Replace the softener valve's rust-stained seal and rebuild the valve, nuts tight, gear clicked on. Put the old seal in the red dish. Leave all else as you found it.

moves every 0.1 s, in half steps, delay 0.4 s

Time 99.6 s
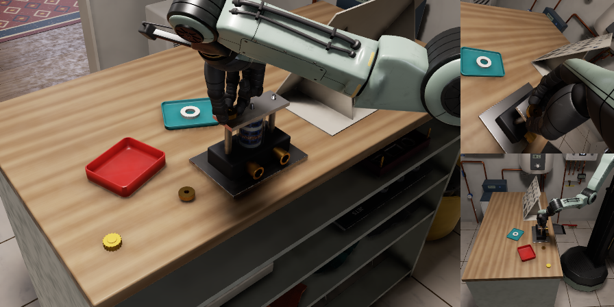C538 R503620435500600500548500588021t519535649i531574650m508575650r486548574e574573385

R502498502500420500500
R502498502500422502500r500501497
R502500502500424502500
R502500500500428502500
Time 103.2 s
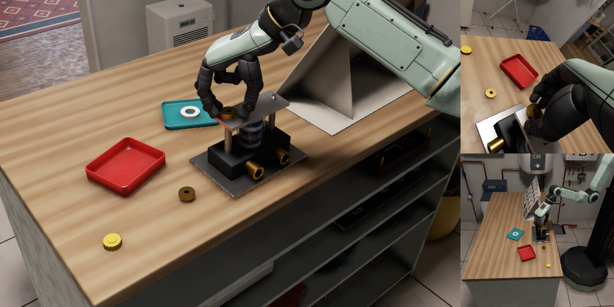C538 R503619435500600499404501528032t519530649i531582650m508581650r486548579e603585387

R498500500502566500500
R500500500502568500500
R500500500500572498500
R498500500500576498500
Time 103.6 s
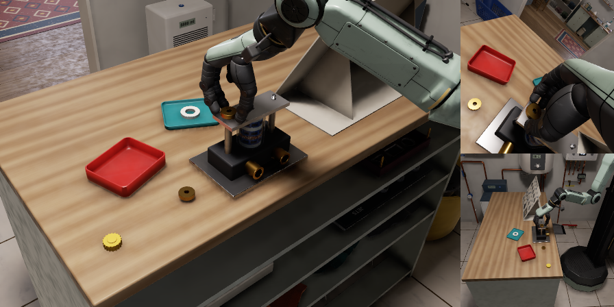C538 R503619435500600499433501574032t519530649i531582650m508581650r486548579e602585383

R498500500500578498500t500504500i500497500m500497500
R500500500500580498500t500506500i500494500m500495500
R500498500501578496500t500506500m500494500
R500498500499562496500t500500499i500494500m500494500
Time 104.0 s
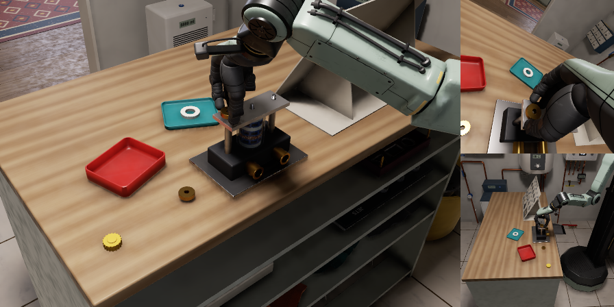C538 R503619435499600499473501596032t519531649i531582650m508581650r486548579e595583382

R500498500498538498500t502505498i500498499m500498499
R500498502500506498500t503514496i499495498m500496497r500501498
R500498500500476498500t503523494i499492497m500493496r500500496
R500498500500448500500t504525493i498490497m500492496
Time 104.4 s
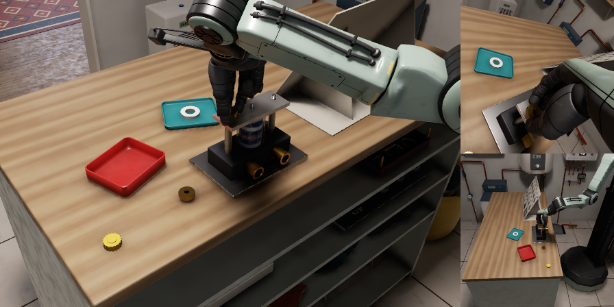C538 R503619435499600500537500593024t518534649i531576650m508576650r486548579e580577383

R500498502498426500500r500500497
R500498502500420500500t503522493m499492497r500500497
R500498502500422502500r500500497
R500498502500424502500r500501497
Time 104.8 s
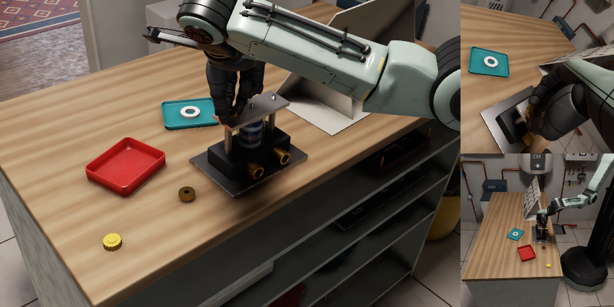C538 R503619435500600500535500594020t518536648i531575650m508574649r486548577e577575384

R500498502500426502500r500501497
R500498502500430502500
R500500502500432502500t502522493r500501497
R500498500500434502500
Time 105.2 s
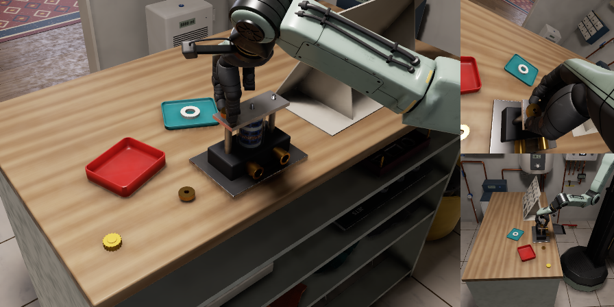C538 R503619435501600499476501597020t519536648i530576650m507574649r486548573e592582382

R500498500500436502500
R500500500500436502500t501522493i499488496r500502499
R500500500500436500500
R500498500498436500500
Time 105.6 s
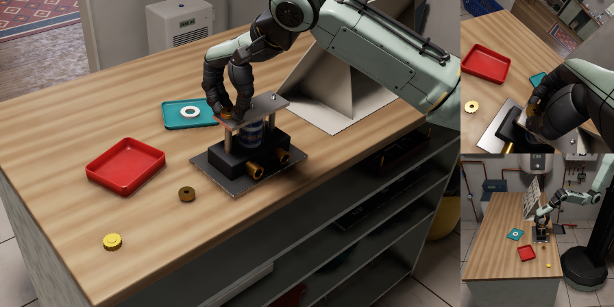C538 R503619435501600500430501571020t519536648i530576650m507574649r486550569e601585382

R500500500498436500500
R500500500498432500500
R500498500498430500500
R500500500498426500500
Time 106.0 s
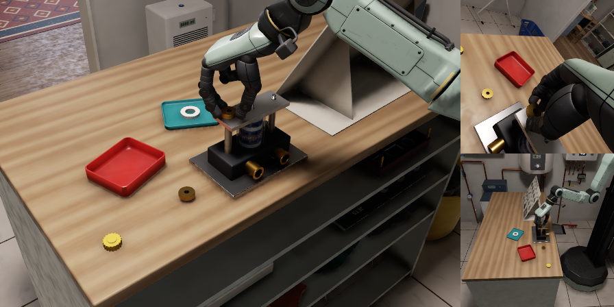C538 R503619435501600501405501530020t518536648i531576650m507574649r486552568e603585385

R500500500498422500500
R500500500498418498500
R500500500498416498500
R500500500498420498500t501515496i499492498m500494498
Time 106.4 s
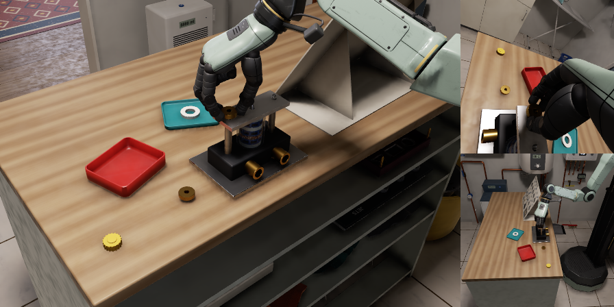C538 R503619435500600501402501479020t518536648i531576650m507574649r486552568e598582393

R500498498498438498500t500504499i500498499m500498499
R500498498498464498500t500499500i500501500m500501500
R502498498498496498500
R502498498500526498500i500501500m500501500
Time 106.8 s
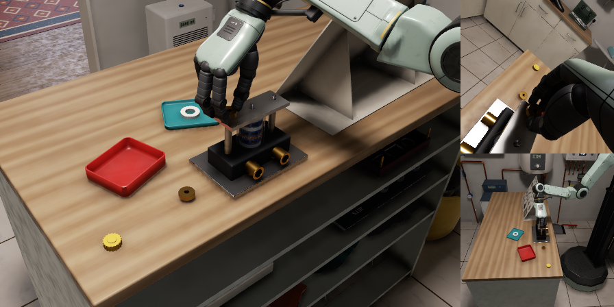C538 R503619435500600501433501426020t518536648i531576650m507574649r486552568e586574405

R502500500500556500500t500500499m500501500
R502500498500578500500t500497500i500503500m500503500
R502500498500584500500t501497500m500503500
R500500498500582500500m500503499
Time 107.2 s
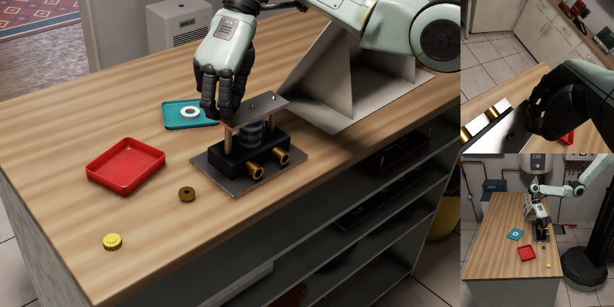C538 R503619435500600500449500414023t518534649i531577650m507575649r486552568e580569410

R500502500500580500500m500502500r500499502
R500502500502576502500r500498506
R500500500502572502500t501500500i499501500r500499506
R500500498502568500500r500499507
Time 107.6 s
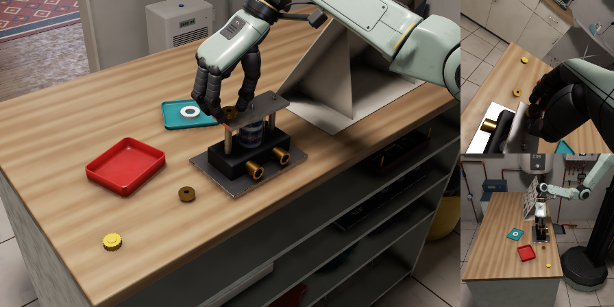C538 R503619435501600500413501450028t518532648i531580650m508579650r486552568e591578401

R500500498502566500500r500499506
R500502500500566500500r500498505
R500500500500564500500
R500500500502564498500
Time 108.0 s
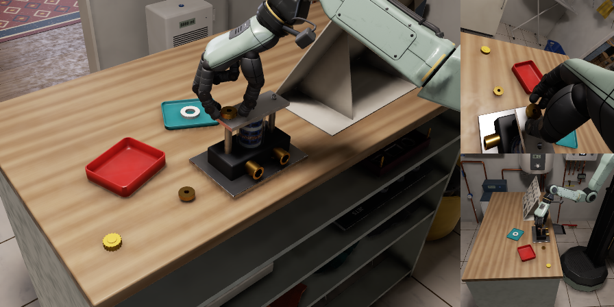C538 R503619435501600499401501512031t519531648i531581650m508581650r486550574e600583390

R500500500502564498500m501501500
R498500500502566500500
R498500500502568500500
R498500500500570498500
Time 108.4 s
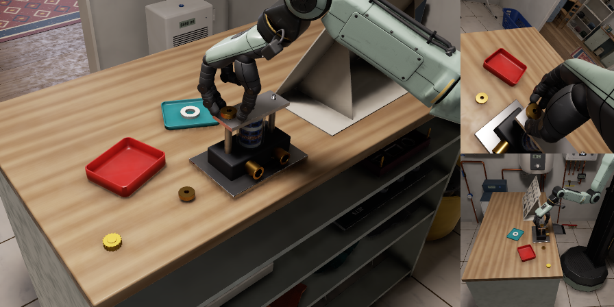C538 R503619435500600499418501557031t519531648i530581650m508581650r486548579e603585384

R500500500500572498500
R500500500500574498500
R500500500500578498500t500502500i500497500m500497500
R498500500500582498500t500506500i500495500m500493500
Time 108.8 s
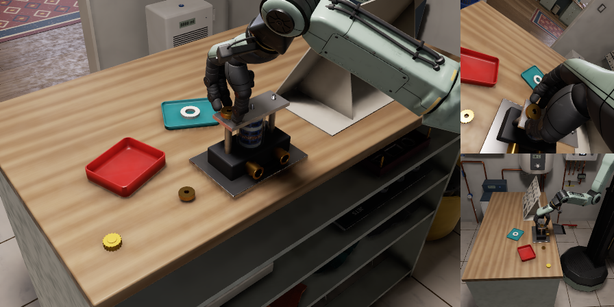C538 R503619435499600499457500590031t519531648i530581650m509582650r486548580e599585382

R498498500500578498500t500509500m500495500
R500498500500558498500t500499500i500495500m500495500
R500498500498536498500i500498500m500495500
R502498500498516498500t503507498i500497499m499497499r500500499
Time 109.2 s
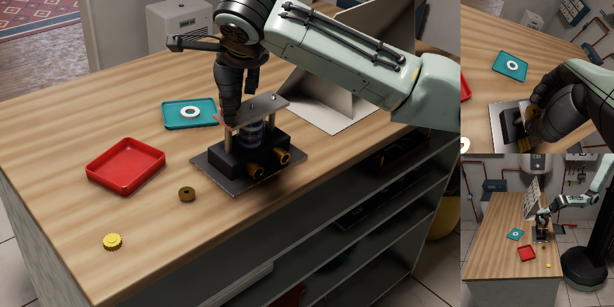C538 R503619435499600499513501599029t519532648i530580650m509580650r486548580e587580382

Rt503518496i499495498m499494497r500500497
Rt503523494i499493497m499493496r500500496
R500500500t502523493i499491497r500500496
R500500502500498500500t502522493i498490497m500492496r500500497
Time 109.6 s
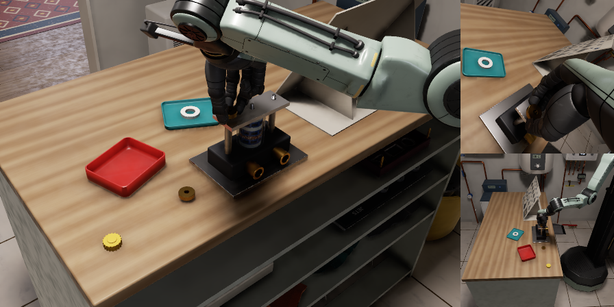C538 R503619435499600500548501588024t518532649i531576650m509575650r486548580e575574385

R502498502500486500500i498489497r500500497
R502498502500466500500r500501497
R500498502500442500500r500501497
R500498502500424500500r500501497
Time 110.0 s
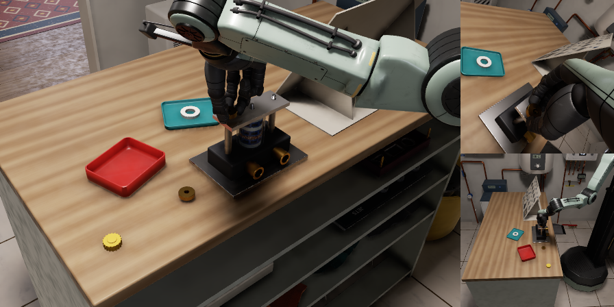C538 R503619435499600500549501587020t519536648i531576650m508574649r486548576e574573385

R500500502500418500500
R502500502502420502500r500501497
R500500502502424502500
R500500502500430502500
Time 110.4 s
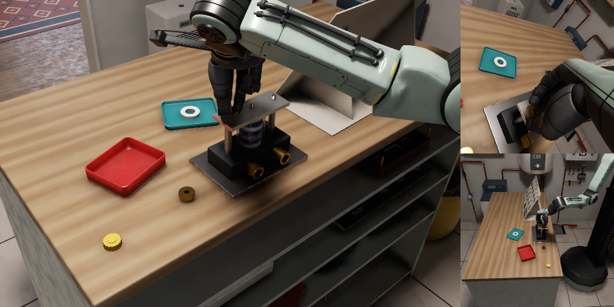C538 R503619435500600499518501598020t519536648i530576650m508574649r486549571e581577383

R500498502500432502500t501521493m500492497r500502499
R500500502500432502500
R500500500500434502500
R500500500500436500500
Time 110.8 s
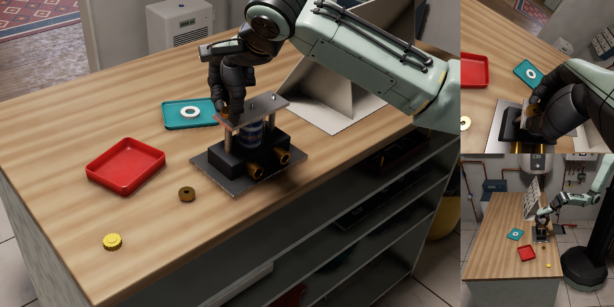C538 R503619435501600500460501592020t519536648i531576650m508574649r486550568e596583382

R500500500500436500500
R500500500498436502500
R500500500498436502500
R500500500498434500500
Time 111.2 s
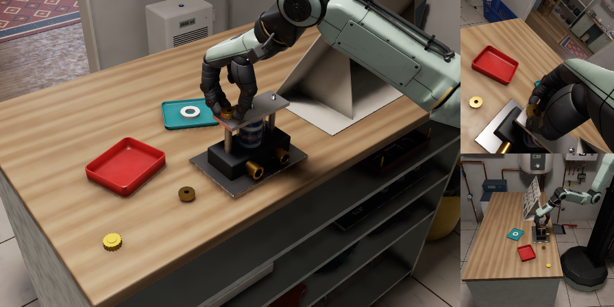C538 R503619435501600500420501561020t519536648i531576650m508574649r486552567e603585383

R500500500500432500500
R500500500500430500500
R500500500498426500500
R500500500498422498500
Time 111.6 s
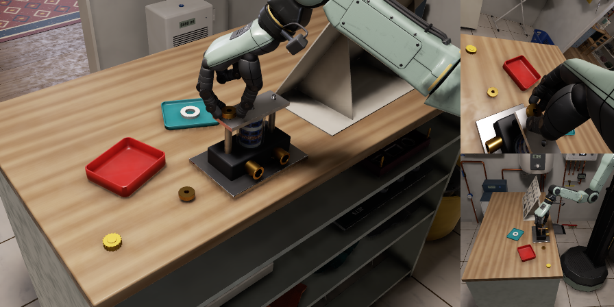C538 R503619435500600500401500516020t518537648i531576650m508574649r486552567e602585387

R500500500500418498500
R500500500500416500500
R500500500498424500500t501513497i499493498m500495498
R500500498498442498500t500502500i500499500m500499500
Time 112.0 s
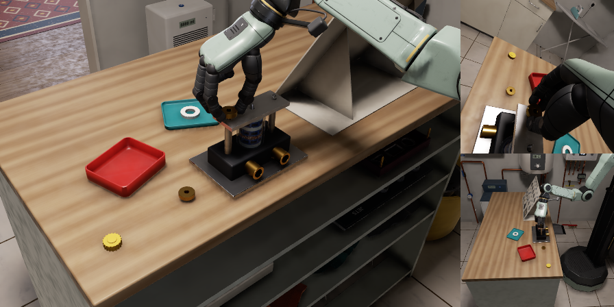C538 R503619435500600500408500462020t518537648i531576650m508574649r486552567e595580397

R500498498500470498500t500499500i500501500m500501500
R502500500500504500500
R502500500500534500500t500500499i500501500m500501500
R502500500500562500500i500501500m500501500
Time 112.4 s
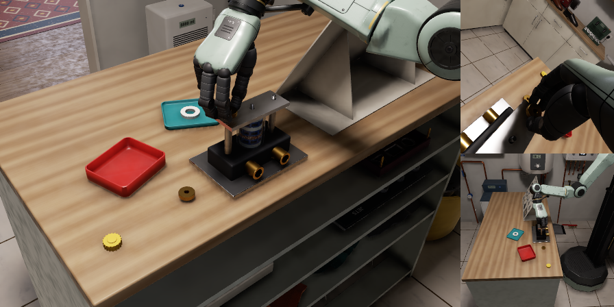C538 R503619435500600500445500417020t518536648i531576650m508574649r486552567e582571408

R500500500500580500500t501498500i500503500m500503500
R500500498502584500500t501498500
R500500498502582500500m500502499
R500500500502580502500r500500501
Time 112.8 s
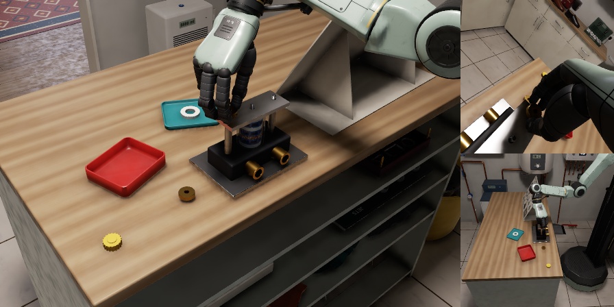C538 R503619435501600500437501422025t518534648i531577650m508577650r486552567e582570408

R500498500502576502500m500502500r500498505
R500498500502572500500r500499506
R500500502502568500500t501499501i500501500r500499506
R498500500502566502500r500499506
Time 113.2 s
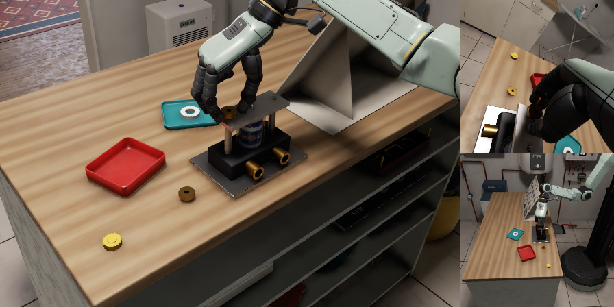C538 R503619435501600500404501474029t518532648i531580650m509580649r486552567e594580397

R498498500502564500500r500498505
R500498500502564500500r500498504
R500498500502564500500
R500498500502564500500
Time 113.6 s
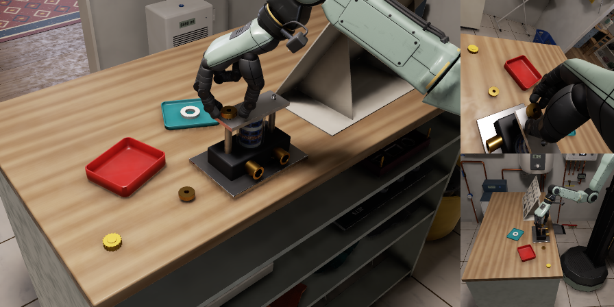C538 R503619435501600499402501521031t519531648i531581650m509581649r486551573e602584388

R498498500502566500500r500500501
R498500500502568500500
R498500500500570498500
R498500500500574498500
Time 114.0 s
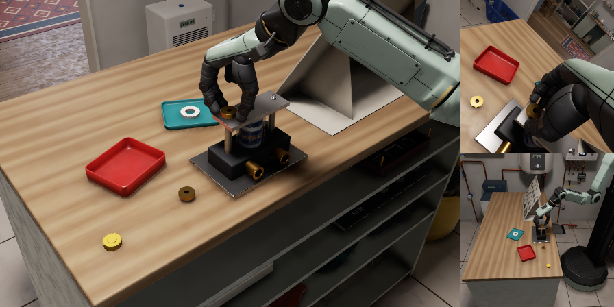C538 R503619435500600499427501569032t519531649i531581650m509581649r486548579e603585383

R498498502500576498500t500502500i500499500
R498498500500578498500t500505500i500496500m500497501
R498498500500582498500t500506500i500495500m500493501
R500498500500574498500t500506500i500495500m500495500
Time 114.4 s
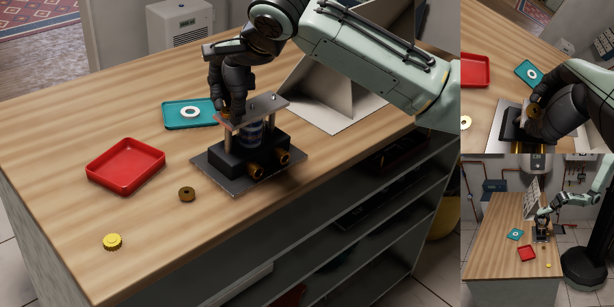C538 R503619435500600499472501596032t519531649i531581650m509581649r486548580e597584382

R500496502500554498500t500499500i500495500m500494500
Rt502505499i500498500m500498499
R500498502500494500500t503514496i499495498m499494497r500500497
R500498500500466500500t504523493i498492497m499491496r500500496
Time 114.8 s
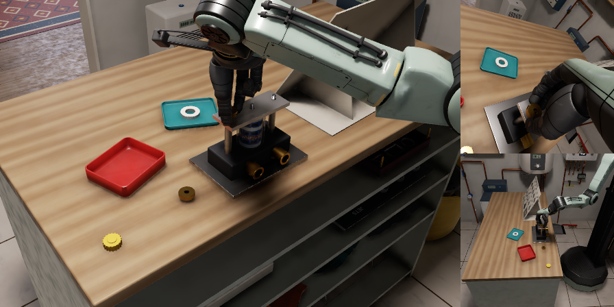C538 R503619435499600499531501595024t519534649i531577650m509577650r486548580e582578383

R500498500500438500500t503523493i498491497
R500498502500422500500t502524492i498490496m500491496r500500496
R502498502500420500500
R502498502502422502500i499490497r500500497
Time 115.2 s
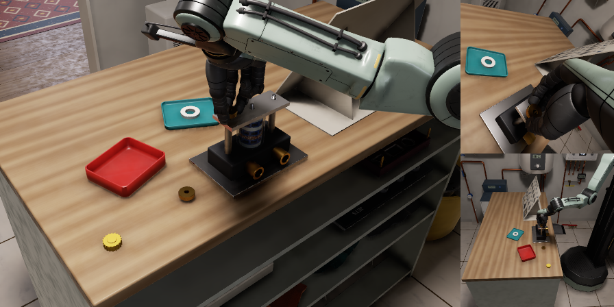C538 R503619435499600499540501592021t519535649i531575650m508574650r486548578e576574384

R500498502502426502500t501523493r500501497
R500496502500430502500
R500498502500432502500r500501497
R500498502500432502500
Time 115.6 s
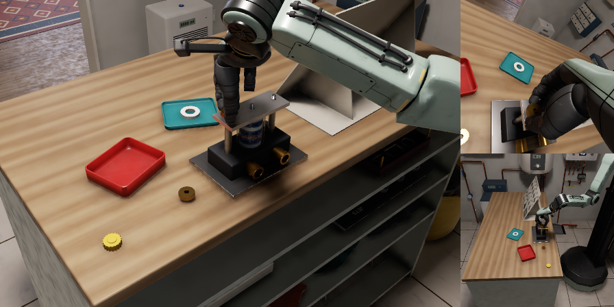C538 R503619435501600499484501599020t520536648i531576649m508574649r486548573e589581382

R500498502500434502500t500522493r500501497
R500498502500436502500
R500498500498436502500
R498498500498436502500r500501499
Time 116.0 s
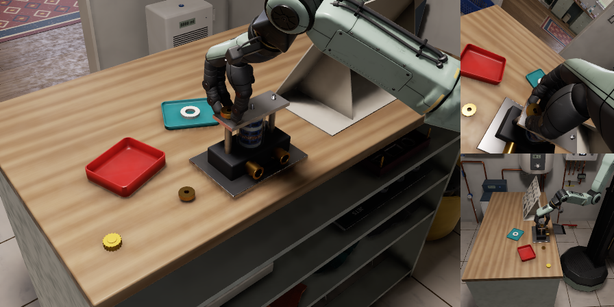C538 R503619435501600500436501577019t520537649i531576650m508574649r486550570e600585382

R498498502498436500500
R500498500500434500500
R500498500500432500500
R500498500498430500500
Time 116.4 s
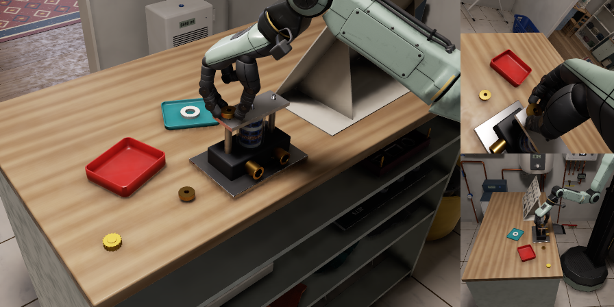C538 R503619435501600500410501543019t520537649i531576650m508574649r486550568e603585385

R500498500498426500500
R500498500498420500500
R500498500498418500500
R500498500498416498500
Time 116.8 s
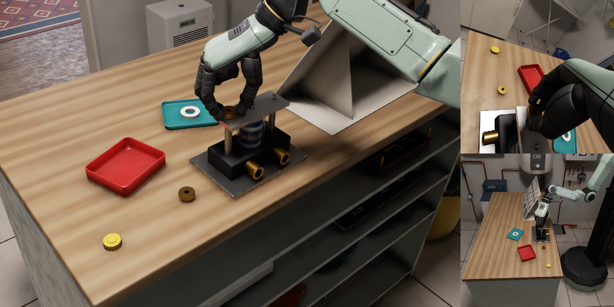C538 R503619435501600501401501487019t519537649i531576650m508574649r486551567e599583392

R500498498500426498500t500511497i499495498m500495498
R500498498500448500500t501500500i500499500m500499500
Rt500499500i500501500m500501500
R502498498498508500500
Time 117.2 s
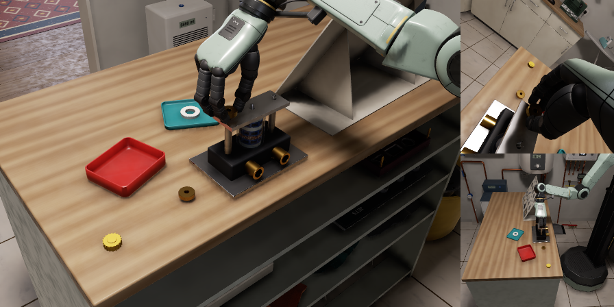C538 R503619435500600501421500439019t519537649i531576650m508574649r486551567e589576403

R502498500500540498500t499500500i500501500m500501500
R502500500500568498500i500501500m500501500
R500500500500582500500t501496500i500505500m500504500
R500500498500584502500t501496499m500505499
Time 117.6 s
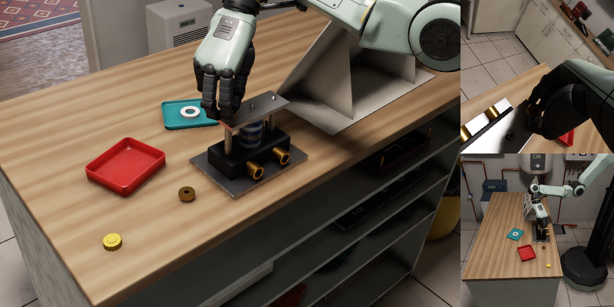C538 R503619435500600501450500413023t520534649i532577650m508575650r486551567e580569410

R500500498502582502500i500502500
R500500500502578500500t500499500m500501500r500498505
R500500500502574500500i499499500r500497507
R500500500502570500500t500501500r500498509
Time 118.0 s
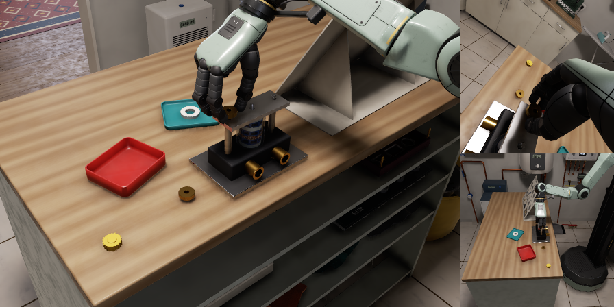C538 R503619435501600500414501449029t519532649i532580650m508579650r486551567e589576403

R500500500502568500500t500501500r500499507
R500500500502566500500r500500505
R500500500502564500500
R500500500502564500500
